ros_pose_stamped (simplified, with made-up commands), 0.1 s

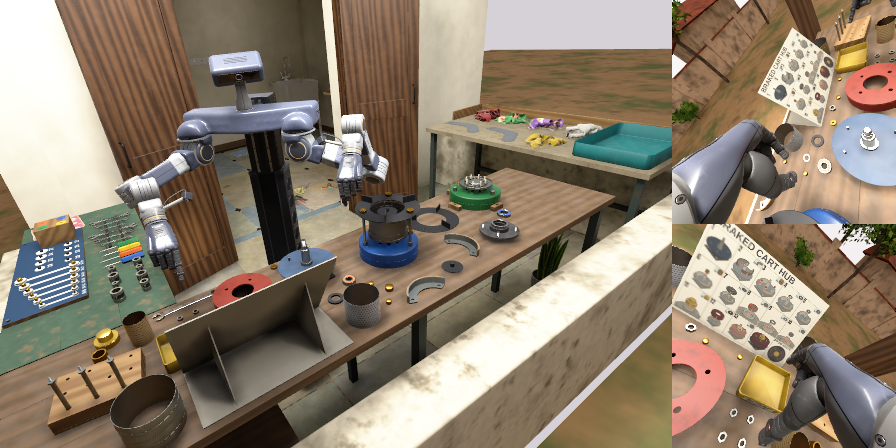R 643 -47 215, 1 2 -100, 81 58 2, 71, tips 15 -12 123, 15 104 124, 7 43 74, -10 40 66, -22 39 59. L 369 410 287, -1 -1 -100, -100 9 1, 10, tips 15 -29 125, 15 -64 125, 7 -43 74, -10 -40 66, -21 -39 60. Base. Camera 1452 562 782, -87 -16 -47, -13 99 -9
right_pose: {position: {x: 0.6433, y: -0.0466, z: 0.2145}, orientation: {x: -0.457, y: -0.889, z: -0.014, w: 0.000}}
right_gripper: {position: 0.0712}
right_thumb: {thumb_x: 0.0152, thumb_y: -0.0125, thumb_z: 0.1229}
right_index: {index_x: 0.0151, index_y: 0.1041, index_z: 0.1242}
right_middle: {middle_x: 0.0065, middle_y: 0.0434, middle_z: 0.0739}
right_ring: {ring_x: -0.0097, ring_y: 0.0405, ring_z: 0.0661}
right_little: {little_x: -0.0216, little_y: 0.0394, little_z: 0.0594}
left_pose: {position: {x: 0.3694, y: 0.4099, z: 0.2867}, orientation: {x: 0.675, y: -0.737, z: 0.000, w: 0.005}}
left_gripper: {position: 0.0102}
left_thumb: {thumb_x: 0.0153, thumb_y: -0.0286, thumb_z: 0.1248}
left_index: {index_x: 0.0152, index_y: -0.0643, index_z: 0.1255}
left_middle: {middle_x: 0.0065, middle_y: -0.0432, middle_z: 0.0740}
left_ring: {ring_x: -0.0097, ring_y: -0.0399, ring_z: 0.0662}
left_little: {little_x: -0.0210, little_y: -0.0392, little_z: 0.0596}
base: {forward: 0.0000, left: 0.0000, turn_left: 0.000}

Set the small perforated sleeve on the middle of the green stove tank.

right_pose: {position: {x: 0.6632, y: -0.0913, z: 0.1939}, orientation: {x: -0.507, y: -0.862, z: -0.007, w: -0.001}}
right_gripper: {position: 0.0708}
right_thumb: {thumb_x: 0.0154, thumb_y: -0.0119, thumb_z: 0.1229}
right_index: {index_x: 0.0151, index_y: 0.1053, index_z: 0.1241}
right_middle: {middle_x: 0.0057, middle_y: 0.0432, middle_z: 0.0732}
right_little: {little_x: -0.0214, little_y: 0.0395, little_z: 0.0595}
left_pose: {position: {x: 0.3694, y: 0.4101, z: 0.2869}, orientation: {x: 0.675, y: -0.737, z: 0.000, w: 0.005}}
left_gripper: {position: 0.0100}
left_thumb: {thumb_x: 0.0155, thumb_y: -0.0283, thumb_z: 0.1250}
left_index: {index_x: 0.0152, index_y: -0.0634, index_z: 0.1255}
left_middle: {middle_x: 0.0065, middle_y: -0.0433, middle_z: 0.0742}
left_little: {little_x: -0.0215, little_y: -0.0400, little_z: 0.0588}
base: {forward: 0.0001, left: -0.0001, turn_left: 0.000}
